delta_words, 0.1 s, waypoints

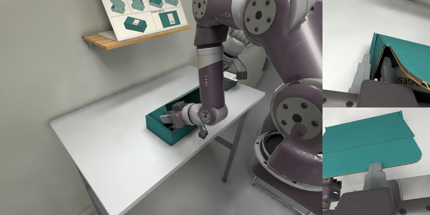R 162 330 628, -31 89 33, 73 0 68, 0. L 13 441 560, -58 54 60, 70 -4 71, 22. Base. Camera 1466, -1 58 82, 100 2 0

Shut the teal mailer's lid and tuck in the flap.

R left 1 tipaway 0 open 1 L right 5 up 5 near 10 tipaway 0 open 2
